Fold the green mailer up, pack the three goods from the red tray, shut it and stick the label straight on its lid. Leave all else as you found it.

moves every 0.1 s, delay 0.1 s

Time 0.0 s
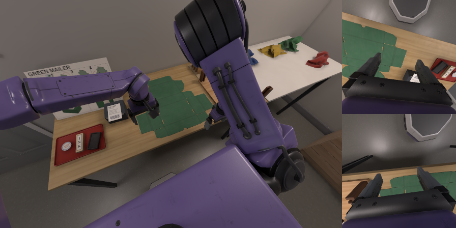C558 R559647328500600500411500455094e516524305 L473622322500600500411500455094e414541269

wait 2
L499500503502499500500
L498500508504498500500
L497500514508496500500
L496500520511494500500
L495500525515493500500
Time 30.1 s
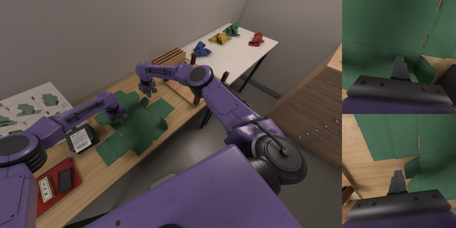C558 R464659386495600505431500428000e528577333 L423670344500600500431500428000e404580270

R496511496 L500507500
R492507491
R490499490
R489493489
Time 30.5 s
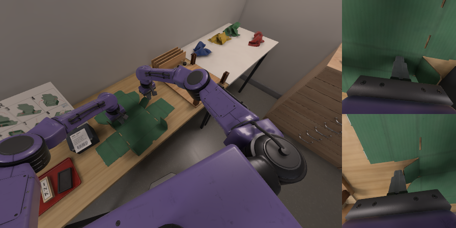C558 R463663385495600505431500427000e526580332 L423672344500600500431500427000e405581271

R486490486
R483491483
R482491483e495496499
R482494482
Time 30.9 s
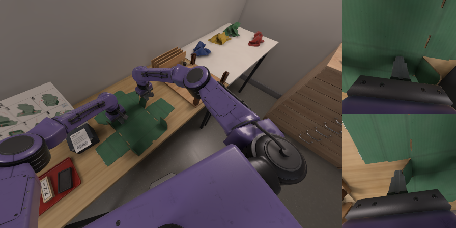C558 R459660381495600505431500428000e525576332 L423672344500600500431500428000e405581270

R483497483
R484500484
R485504485498500502500
R485507485495500504500
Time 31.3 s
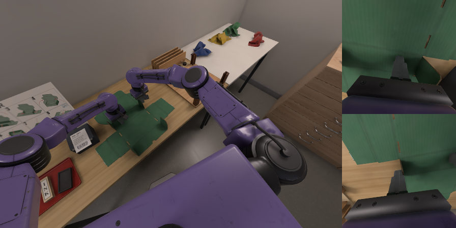C558 R453659375495600505431500428000e523576331 L423672344500600500431500428000e405581270

R487510487493500506500
R488513488492500508500
R489516489491500509500
R490519490491500509500
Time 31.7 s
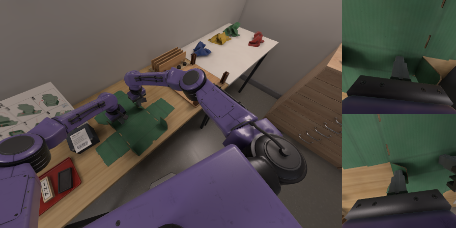C558 R448662370489599498431491428000e522578331 L423672344500600500431500428000e405581270

R492521492491500508500
R494522494493500507500
R496516496495500505500
R497507498498500502500
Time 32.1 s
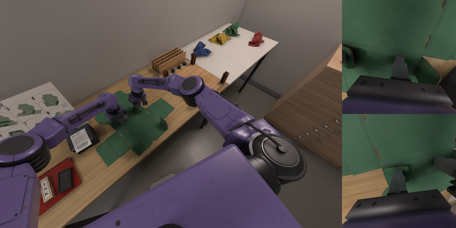C558 R445669367479597488433477429000e521585329 L423672344500600500431500427000e405581270

R499492500502500498500
R500480501506500495500
R504469506509500492500
R508464509509500491500e507470507 L501502500
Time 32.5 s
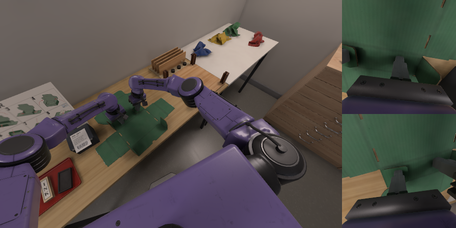C558 R445668366479597489433478429000e521584329 L423672344500600500431500427000e405581270

R512469513508500492500 L503492497
R514475515506500494500 L506480494e489486494
R520479519506500494500 L510462490e483476491
R528478521506500494500 L511451484
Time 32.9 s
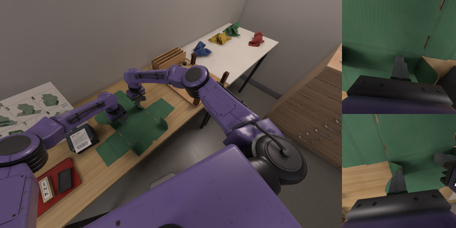C558 R448657370488599499432491428000e524575331 L424670343500600500431500428000e404579269

R537484519504500494500 L505453471
R545492515 L495464457
R549501511499500497500e538492511 L484481446e461476460
R551506508498500497500e540495510 L477494441e462486456
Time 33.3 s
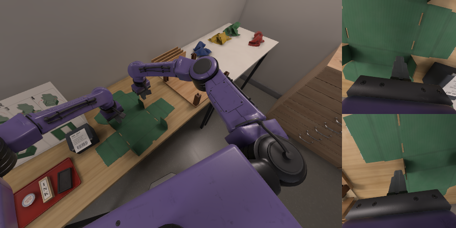C558 R460651376495600504431499427000e531569334 L426654334500600501431500428000e394567263

R551508507498500497500e539498507 L474501439e463492451
R551509506498500497500e538497505 L473504438e466495447
R551509507498500498500e537499504 L473504438e470497445
R550511508498500498500e534501502 L473505439e474499443
